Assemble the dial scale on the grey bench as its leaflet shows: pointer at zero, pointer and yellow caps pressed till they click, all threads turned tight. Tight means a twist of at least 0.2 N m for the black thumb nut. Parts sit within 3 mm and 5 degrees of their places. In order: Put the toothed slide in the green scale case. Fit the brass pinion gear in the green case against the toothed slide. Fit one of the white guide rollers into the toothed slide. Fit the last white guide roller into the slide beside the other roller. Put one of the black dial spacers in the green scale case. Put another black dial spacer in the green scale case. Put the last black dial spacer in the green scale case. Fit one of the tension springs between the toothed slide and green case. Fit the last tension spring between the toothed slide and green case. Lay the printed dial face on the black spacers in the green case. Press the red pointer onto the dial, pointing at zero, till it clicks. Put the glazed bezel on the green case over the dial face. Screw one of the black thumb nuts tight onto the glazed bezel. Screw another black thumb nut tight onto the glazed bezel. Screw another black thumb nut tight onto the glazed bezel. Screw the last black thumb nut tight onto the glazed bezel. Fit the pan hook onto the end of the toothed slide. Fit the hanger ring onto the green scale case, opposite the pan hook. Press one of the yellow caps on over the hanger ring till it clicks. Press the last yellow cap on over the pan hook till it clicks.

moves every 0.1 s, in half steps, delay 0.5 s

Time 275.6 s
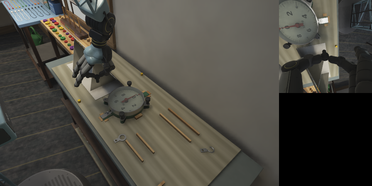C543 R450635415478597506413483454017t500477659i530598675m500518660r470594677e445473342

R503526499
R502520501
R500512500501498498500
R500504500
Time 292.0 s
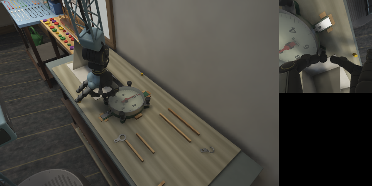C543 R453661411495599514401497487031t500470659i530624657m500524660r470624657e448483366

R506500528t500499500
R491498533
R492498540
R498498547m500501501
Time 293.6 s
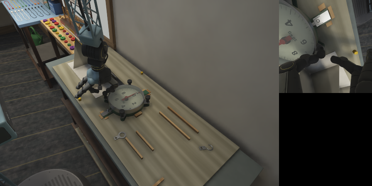C543 R452662419495599514401497486033t500468660i530624657m500525661r470624657e447484371

R502500475t500510496
R502500464
R494500456t500510495
R486500462
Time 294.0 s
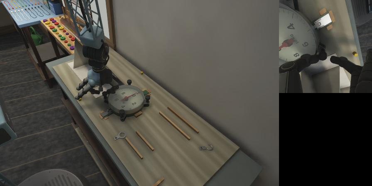C543 R453662418495599514401497487030t500470660i530624657m500524660r470624657e448484370

R475500472t500508496
R497500481t500501500
R542500492t500495502
R556496506498500504500t500494503
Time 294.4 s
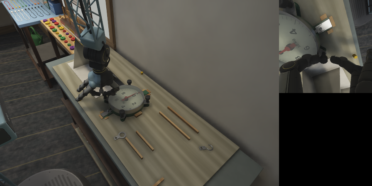C543 R454662413495599513401497487027t500473658i530624657m500524660r470624657e449484366

R519490527499500508500
R482488534499498508500
R478492521
hold
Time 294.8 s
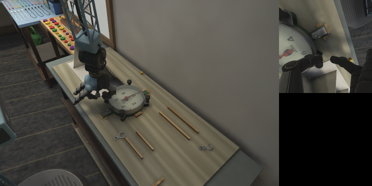C543 R454662409495599514401497487021t500479656i530624657m500524660r470624657e450483364

hold
R500500500
hold
hold
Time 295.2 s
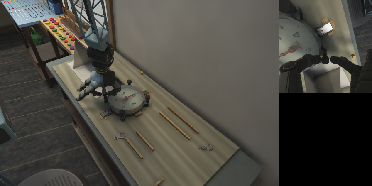C543 R455660414491599512401492486026t500475658i530624657m500524660r470624657e453485360

R502500501500466500500e516510483
R502500501500430500500
R503500499500414500500
R503500499500420500500t500502500m500498500
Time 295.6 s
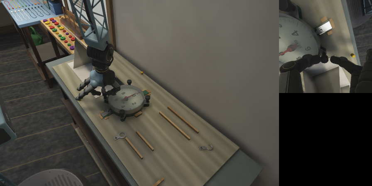C543 R455660414491599513401492486026t500474658i530624657m500524660r470624657e453485360

R500500500500450500500m500495500
hold
Rt500502499m500495500
Rm500495500
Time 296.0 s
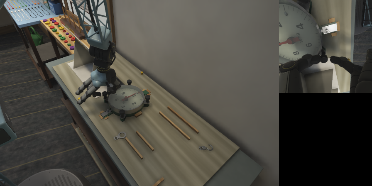C543 R455660414486599508415492449027t500474658i530624657m500524660r470624657e459489354

Rm500495500
Rm500495500
Rt500502499m500495500
Rm500495500
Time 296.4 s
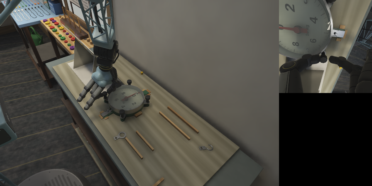C543 R456660414485599505428493431023t500473659i530624657m500519660r470624657e462492351

Rm500495500
Rt500503499m500499499
Rt500509496i500497503m500491494r500497503
Rt500515493i500493506m500483488r500493506
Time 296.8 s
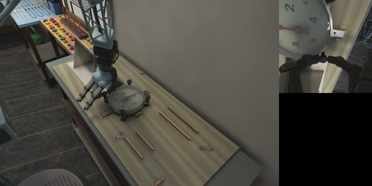C543 R456660414485599505428493431017t500473659i530624657m500513660r470624657e462492351

Rt500519490m500476483r500493506
Ri500492506r500492506
Rt500520490i500492506m500475483r500492506
Ri500492506r500492506
Ri500492505r500492505
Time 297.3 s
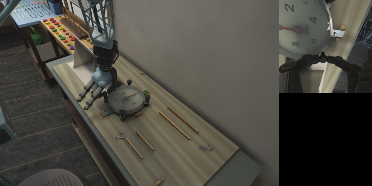C543 R456660413485599505428493431016t500473658i530622659m500512660r470622659e462492351

Ri500492505r500492505
R494502500i500493504r500492505
Ri500492504m500474482r500492505
hold
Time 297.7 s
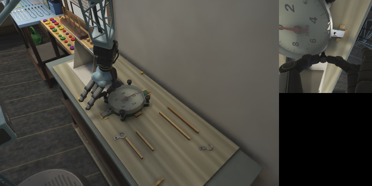C543 R456660414485599505428493431015t500473659i530614666m500512661r470613666e462492351

R494504500i500494503r500497501
Ri500494503
Rr500499500
Rr500497501
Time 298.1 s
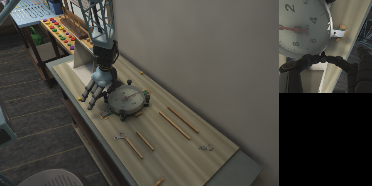C543 R456660414485599505428493431015t500474659i530605672m500512661r470604672e462492351

Rr500496502
hold
hold
R494502500t500510496m500486492
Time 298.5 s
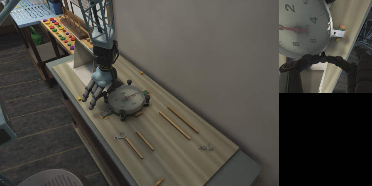C543 R456660414485599505428493431015t500474659i530596676m500512661r470599674e462492351

R494498500t500501500m500499500r500501499
Rt500499500m500501500
hold
Rt500499499m500503500
R497500501t500499499m500503500r500501500
Rt500496499i500502499m500506500r500502499
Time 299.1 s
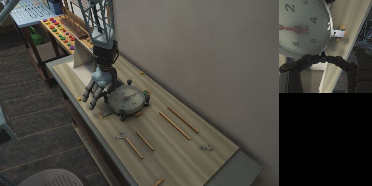C543 R456660414485599505428493431015t500473659i530595676m500512661r470595676e462492351

Rt500494500i500515492m500511500r500514493
Rt500497499i500517491r500519489
Rt500501499i500516490r500518488
Rt500504499i500514490r500512491
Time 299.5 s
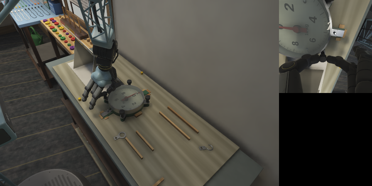C543 R455659414485599505428492431018t500471659i530595676m500513661r470596675e462492351

Rt500505500i500512490r500510492
Rt500504500i500510492
R500502500500498500500t500503500i500506495r500504496
R500506500t500501500m500498500r500502498
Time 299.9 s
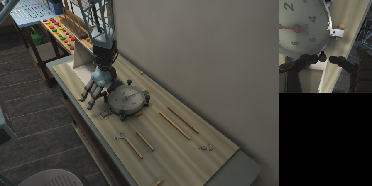C543 R455659414485599505428492431032t500467658i530609669m500523661r470612668e462492351

Rm500494500
hold
Rm500494500
Rm500494500
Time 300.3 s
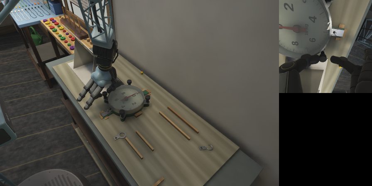C543 R455659414485599505428492431030t500471658i530622659m500524661r470623658e462492351

Rm500494499
Rm500494499
Rm500494500
Rm500495500
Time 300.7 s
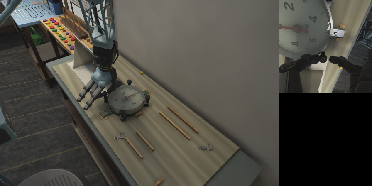C543 R455660414485599505428492431025t500471658i530624657m500519661r470625657e463492351

Rm500499500
Rt500509497i500497502m500492495r500497503
Rt500515494i500493506m500483489r500493506
Rt500519491i500493506m500476483r500493506
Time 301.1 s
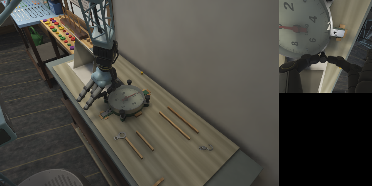C543 R455660414485599505428492431018t500471658i530624657m500513660r470625657e463492351

Ri500492506r500493506
Rt500520490i500492506m500473481r500492506
Ri500492506r500492506
R498502499i500492505r500492506
Ri500492505r500492505
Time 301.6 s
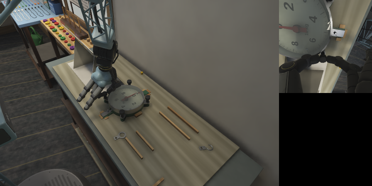C543 R455660414485599505428492431016t500472659i530620661m500512661r470621660e463492351

Ri500492505
Ri500492505r500497502
R498504499i500493504r500496502
hold
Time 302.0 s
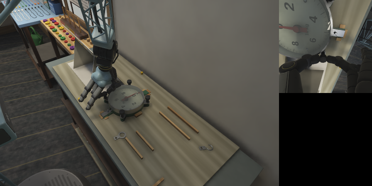C543 R455660414485599505428493431016t500473659i530611668m500512661r470612667e462492351

hold
Ri500498500r500497501
Rr500496502
Ri500498501r500496502
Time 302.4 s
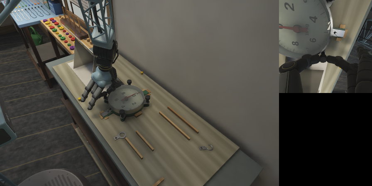C543 R455660414485599505428493431016t500473659i530602674m500512661r470606671e462492351

Ri500498501r500496502
Rt500515493m500479486r500498501
R498502499t500505498i500500499m500492496r500501500
R498498499t500499500i500501499m500500501r500502499
Rm500501500
Rt500499500m500502500
Rt500499500
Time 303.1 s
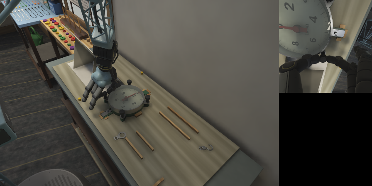C543 R455660414485599505428493431016t500473659i530596676m500512661r470597675e462492351

Rt500497500m500504500
Rt500494499i500510495m500508499r500509495
Rt500496499i500515492m500511499r500516490
Rt500500499i500517490r500519487
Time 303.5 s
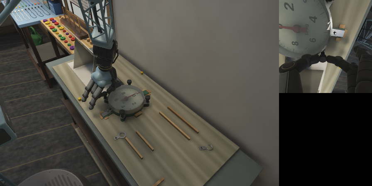C543 R455660414485599505428492431018t500471659i530596675m500513661r470599675e462492351

Rt500503499i500515490m500505499r500515489
Rt500504500i500513491r500511491
Rt500504500i500510492r500507494
Rt500504500i500506495
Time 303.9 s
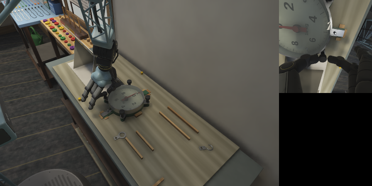C543 R455660414485599505428492431029t500467659i530604672m500520661r470606671e462492351

R500502500500498500500i500502498
R498506499t500501500m500499501r500502499
R498506499500498500500i500504496m500495501
Rm500495500
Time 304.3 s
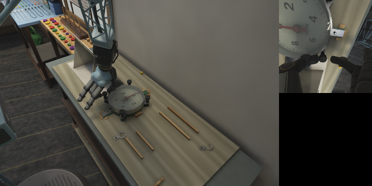C543 R455660414485599505428492431031t500470658i530620661m500524660r470621660e462492351

Rm500494500
Rm500494500
Rm500495500
Rt500500499m500494499
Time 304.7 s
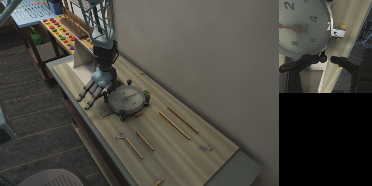C543 R455661414485599505429492430029t500471658i530621660m500523660r470626656e463493351

Rm500494499
Rm500495500
Rm500495500
Rt500504500m500499500
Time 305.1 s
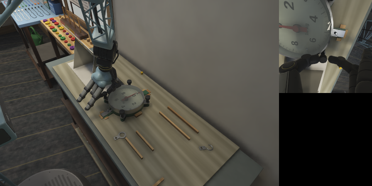C543 R455661414485599505429492430022t500471659i530620661m500516661r470625657e463493351

Rt500510497i500503497m500491494r500497502
R500500500t500515494i500499500m500483488r500494505
Rt500519491i500496503m500476482r500492506
Ri500495504r500492506
Rt500520491i500496503m500474482r500492506
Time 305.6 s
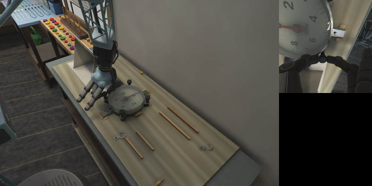C543 R455661414485599505429492430017t500470658i530620661m500511661r470625657e463493351

Ri500497502r500492505
Rr500492505
Rt500519490i500499501m500473481r500492505
Rr500492505
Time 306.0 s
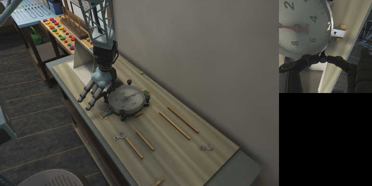C543 R455660414485599505429493430017t500472659i530612667m500512661r470617663e463492351

Rr500492505
Rr500492504
Rr500492504
hold
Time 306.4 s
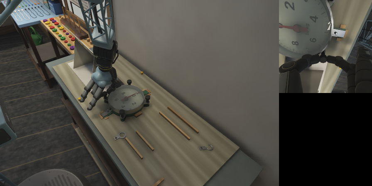C543 R455660414485599505429493430016t500473659i530607671m500512661r470608669e463492351

R499504497
hold
hold
R499500497t500510495m500485491
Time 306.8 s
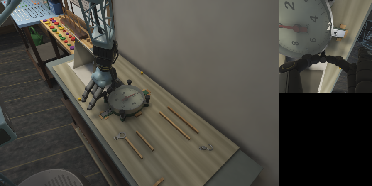C543 R455660414485599505429493430016t500473659i530608670m500512661r470598674e463492351

R499498497t500500499m500499500
Rt500499500m500501500
R498498499
R498498499t500499500m500502500
Rt500499500m500502500
Rt500495499i500501499m500506500r500502499
Rt500494499i500508494m500510499r500515492
Rt500497499i500509493m500510499r500520489
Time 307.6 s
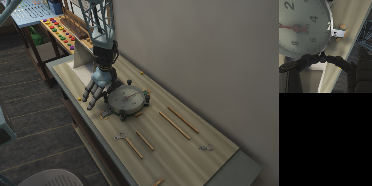C543 R455660414485599505429492430018t500471659i530608670m500512661r470596676e463492351

Rt500501499i500511492r500520488
Rt500504500i500510492r500515489
Rt500505500m500501500
Rt500505500i500505496r500505495
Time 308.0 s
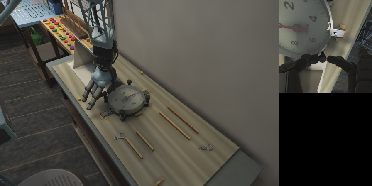C543 R455660414485599505429492430026t500468659i530610669m500518661r470599674e463492351

R500502500t500504500r500505496
R500504500500498500500t500504500
Rt500500499m500496500r500505495
R499504497m500495500
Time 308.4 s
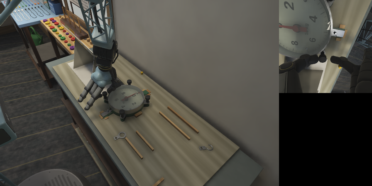C543 R455660414485599505429492430031t500469658i530622659m500524660r470620662e463492351

Rm500495500
Ri500502498m500494500
Rt500501500m500495499
Rm500494499
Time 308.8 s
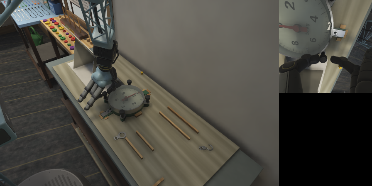C543 R455660414485599505430493429029t500472658i530623659m500524660r470622660e463493351

Rm500495500
Rm500495500
Rm500495500
Rm500495500
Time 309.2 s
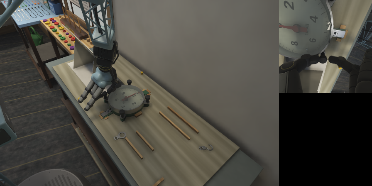C543 R455661414485599504430492429023t500470658i530623659m500517660r470619662e463493351

Rt500503500m500499500
Rt500509497i500501499m500492495r500504497
Rt500515494i500497502m500483489r500501500
Rt500519491i500494505m500476483r500496503
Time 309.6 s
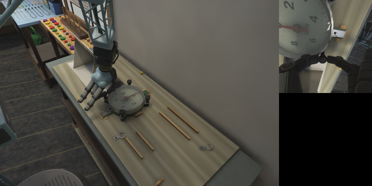C543 R455661414485599504430492429017t500470658i530622659m500511660r470619662e463493351

Ri500492506m500475482r500492507
Rt500520490i500494505m500474481r500491506
Ri500496503r500494504
Ri500498501r500494504
Ri500498501m500473481r500492505
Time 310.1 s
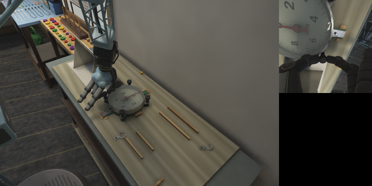C543 R455661414485599505430493429016t500472659i530617664m500512661r470619662e463493351

hold
Ri500496502
R498504499i500495503r500496502
hold
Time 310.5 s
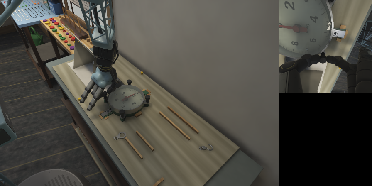C543 R455661414485599505430493429016t500472659i530610669m500512661r470609669e463493351

Ri500495503r500497501
Rr500497501
Rr500497501
Rr500496502
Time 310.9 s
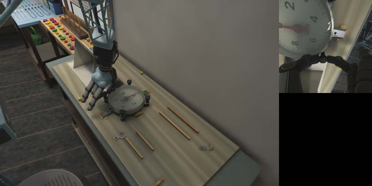C543 R455661414485599505430493429016t500472659i530605671m500512661r470602673e463493351

hold
hold
R498502499t500511495m500484490
R498498499t500501499m500498499r500501499
Rt500499500m500501500r500502499
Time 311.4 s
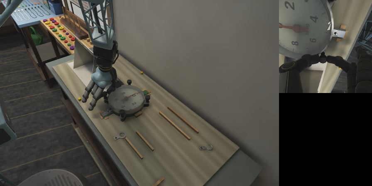C543 R455661414485599505430493429016t500472659i530601674m500512661r470597676e463493351

hold
Rt500499500m500502500
Rt500498500m500502500
Rt500495499m500505500
Rt500495499i500512493m500510499r500513493
Rt500498499i500514491m500510499r500517490
Rt500502499i500512492r500518489
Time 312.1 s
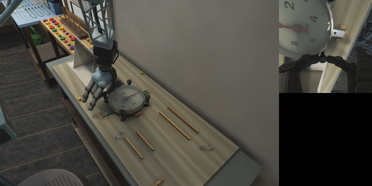C543 R455660414485599504430492429019t500471659i530601674m500513661r470597675e463493351

Rt500504500i500513490r500514490
Rt500505500i500513489r500511491
Rt500504500
Rt500504500i500508493r500505496
R498504499500498500500i500503497
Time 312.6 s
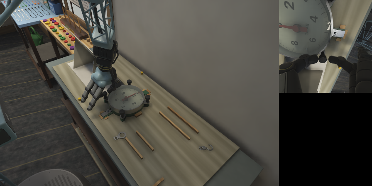C543 R455660414485599504430492429032t500467658i530611668m500522660r470610668e463493351

R498506499t500501500i500504496m500497500
R498504499500498500500m500495500
Rm500495500
Rm500495500
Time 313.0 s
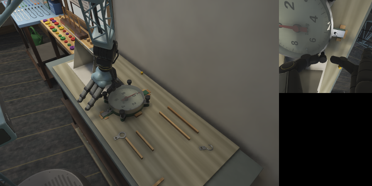C543 R455660414485599504430492429030t500471658i530619662m500524660r470622659e463493351

Rm500495500
Rm500495500
Rm500495500
Rm500495500
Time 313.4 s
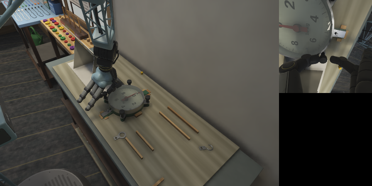C543 R455661414485599504431493428026t500471658i530620661m500521660r470625657e463493351

Rm500495500
Rm500495500
Rt500504499m500498499
Rt500511496i500502498m500489493r500497502
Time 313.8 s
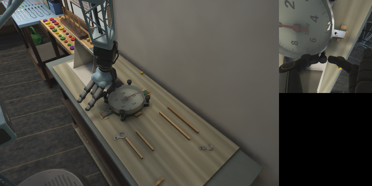C543 R455661414485599504431493428021t500471658i530620661m500515660r470625657e463493351

Rt500517493i500499501m500481487r500494505
R498502499t500519490i500495504m500476482r500493506
Ri500493505m500475482r500492506
Rt500520490i500493505m500474482r500492506
Ri500493505r500492506
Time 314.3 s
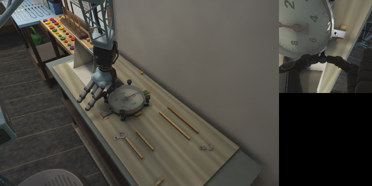C543 R455661414485599504431493428017t500471659i530620661m500511661r470624657e463493351

Ri500492505r500492505
Rr500492505
Rr500492505
R498504499i500496502r500492505
